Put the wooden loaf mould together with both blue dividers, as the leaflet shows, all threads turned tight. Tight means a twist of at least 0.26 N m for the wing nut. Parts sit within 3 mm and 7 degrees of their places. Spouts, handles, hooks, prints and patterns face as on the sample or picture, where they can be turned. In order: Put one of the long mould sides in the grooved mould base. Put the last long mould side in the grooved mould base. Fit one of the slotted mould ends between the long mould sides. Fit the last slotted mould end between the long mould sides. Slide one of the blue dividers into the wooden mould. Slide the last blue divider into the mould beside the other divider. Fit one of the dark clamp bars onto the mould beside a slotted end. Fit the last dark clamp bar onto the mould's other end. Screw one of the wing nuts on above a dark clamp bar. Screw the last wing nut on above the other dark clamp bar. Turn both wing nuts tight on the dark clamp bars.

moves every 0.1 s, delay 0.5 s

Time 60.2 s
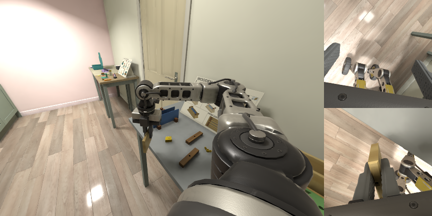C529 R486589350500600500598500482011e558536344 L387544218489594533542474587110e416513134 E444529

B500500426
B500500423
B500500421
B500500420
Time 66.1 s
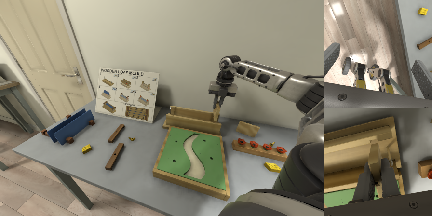C533 R571582377500600500596500471011e601533311 L392543261502594535571474566110e388512173 E466533

R500520500
R500523500
R500523500
R500521500
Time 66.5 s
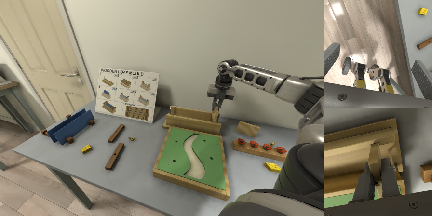C533 R570586377500600500596500471011e601534312 L392543261502594535571474566110e388512173 E466533

R500517500
R500512500
R500508499
hold
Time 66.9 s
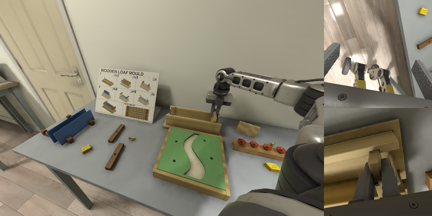C533 R570596377500600500596500471011e601535312 L392543261502594535571474566110e388512173 E466533

R500502500
hold
hold
R500502500500500500513
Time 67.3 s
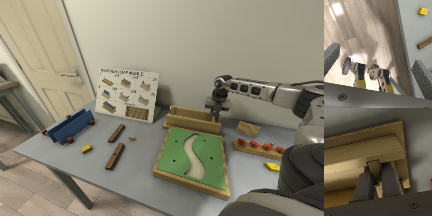C533 R570601377500600500596500471011e600536312 L392543261502594535571474566110e388512173 E466533

hold
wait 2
R500496500
R500491500
R500481500
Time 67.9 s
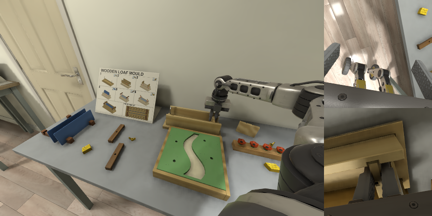C533 R570602377500600500596500471024e600536312 L392543261502594535571474566110e388512173 E466533

R500470500
R501467500500497500500
R501472500499493500500
R501480500499489500510
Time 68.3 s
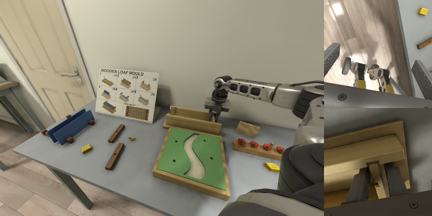C533 R570601377500600500596500471024e600535312 L392543261502594535571474566110e388512173 E466533

R501487500500485500500
R502490500500483500500
R502490499500482500500
R502490499500482500500
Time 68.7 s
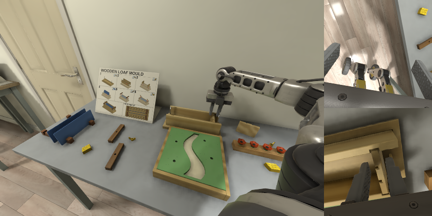C533 R571587377500600500597500476024e601534312 L392543261502594535571474566110e388512173 E466533

R504491499500483500500
R506493499500483500500
R509495498500482500500
R513498496500482500500
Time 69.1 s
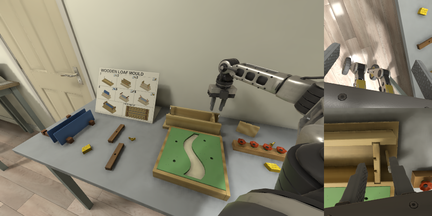C533 R571582377500600500600500497034e601533312 L392543261502594535571474566110e388512173 E466533

R518501495500483500500
R522504494500483500500
R526507493500483500500
R531509492500483500500
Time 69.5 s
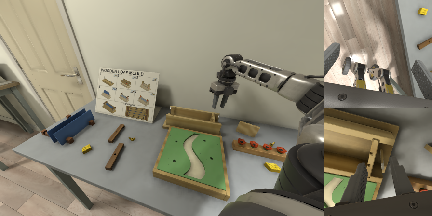C533 R573579376500600500597500524034e602533310 L392543261502594535571474566110e388512173 E466533

R535512491500483500500e512499484
R538514490500482500500e511500484
R540515490500482500500e511499484
R536515490500484500500
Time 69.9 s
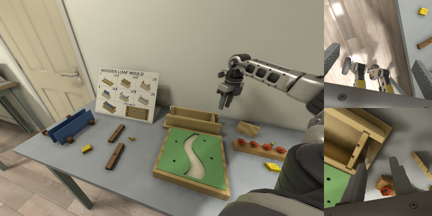C533 R582580374500600500587500549034e606532306 L392543261502594535571474566110e388512173 E466533

R530513492500487500500
R521511495500491499500
R510509497
R503506499500499500500
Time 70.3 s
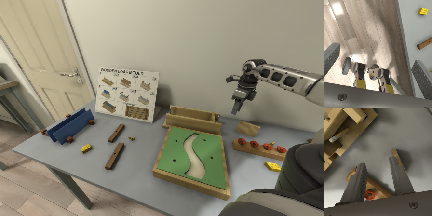C533 R600586370500600500568500573034e611531298 L392542261502594535571474565110e388511173 E466533

hold
hold
R500500500
hold
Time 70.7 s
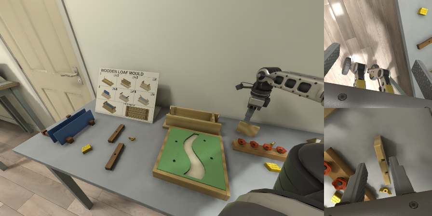C533 R609591367500600500558500582034e612530295 L392543261502594535571474566110e388512173 E466533

R500503500500500500487
R500507501
R500514502
R499522502
R499524501500499500500
R500519501
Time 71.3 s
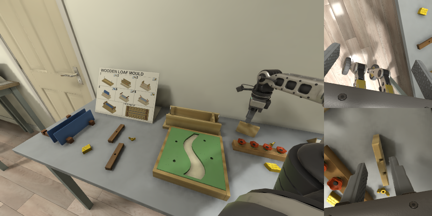C533 R610592367500600500557500582028e612530295 L392543261502594535571474566110e388512173 E466533

R501514500
R500511500
R499507500
hold
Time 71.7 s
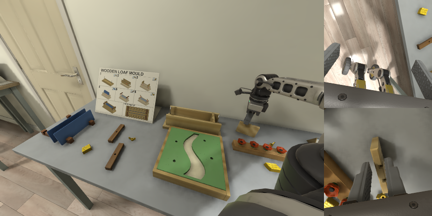C533 R609599368500600500557500582021e611531297 L392542261502594535571474566110e388512173 E466533

R500500500
R500500500500500500479
R500500500
hold
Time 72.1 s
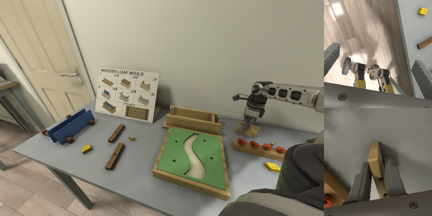C533 R610606368500600500557500582021e611531298 L392542261502594535571474566110e388512173 E466533

hold
hold
hold
R500494500
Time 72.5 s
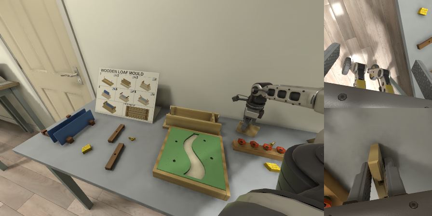C533 R610606368500600500557500582011e611531299 L392542261502594535571474566110e388512173 E466533

R500486500
R498474501500501500500
R495464502500502500500
R486459504500506500500
R476459507501510500500
R467465510501513500500
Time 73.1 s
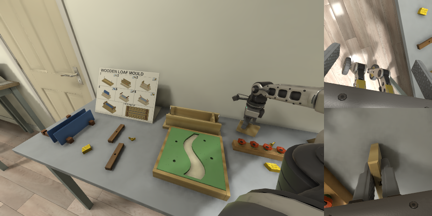C533 R609601368500600500557500582011e611531298 L392542261502594535571474566110e388512173 E466533

R460472511500516501500
R457478512500517501500
R457483513500518500500
R456487513501518500500
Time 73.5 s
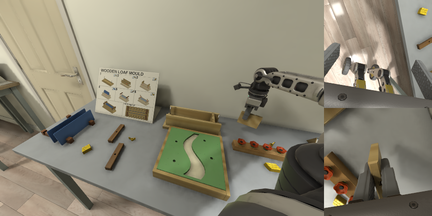C533 R602584370500600501566499575011e611530298 L392542261502594535571474566110e388512173 E466533

R456491513501517500500
R456495512500518501500
R456498512499518501500e478500523 Le500500500
R457501513500518500500
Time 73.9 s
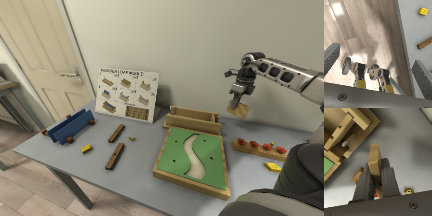C533 R585575375500600501581500558011e606531306 L392542261502594535571474566110e388512173 E466533

R457503513500518500500
R457505512500517500500
R457505512500517500500
R456504512500518501500
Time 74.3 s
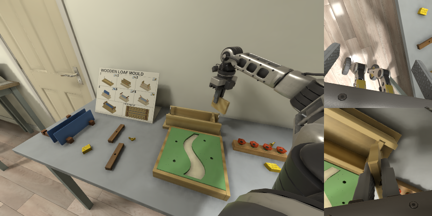C533 R566573380499600501594500534011e597533316 L392542261502594535571474566110e388512173 E466533

R456504512500518501500
R457504512500517500500
R459505512499517500500
R466505510500514500500
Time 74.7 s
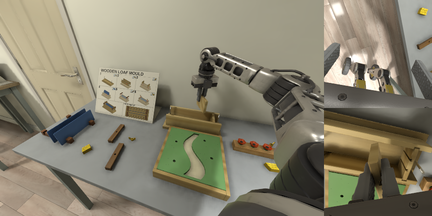C533 R546575385500600501600500508011e584533325 L392543261502594535571474566110e388512173 E466533

R475506507500510500500
R486507504500506500500
R495507501
R500505500
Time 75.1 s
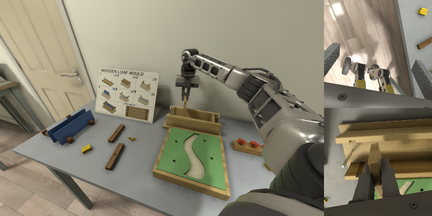C533 R527577391500600500598500481011e568534332 L392543261502594535571474566110e388512173 E466533

hold
hold
hold
R499504500
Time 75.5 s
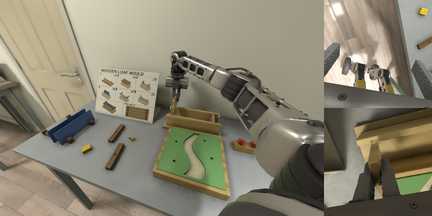C533 R520579393500600500596500471011e561535334 L392543261502594535571474566110e388512173 E466533

R499508500
R499509500
R500509500
R500509499
R500509499
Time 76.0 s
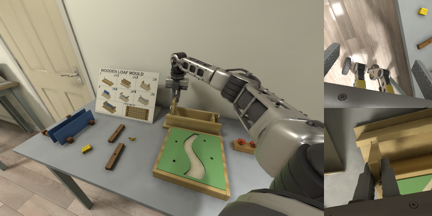C533 R520581393500600500596500471011e561535334 L392543261502594535571474566110e388512173 E466533

R500514500
R500521500
R500524500
R500523500
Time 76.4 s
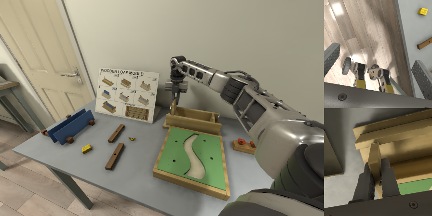C533 R520585392500600500596500471011e561537334 L392543261502594535571474566110e388512173 E466533

R500520500
R500517500
R500511500
R500507500
